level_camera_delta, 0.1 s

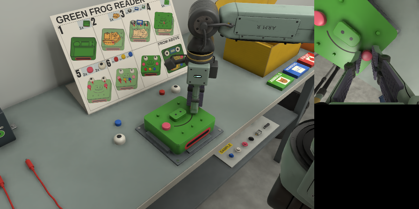R 100 482 585, 0 100 0, 15 0 99, 21. Camera 555, -1 64 77, 100 1 0

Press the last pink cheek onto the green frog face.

R500511500500500500489
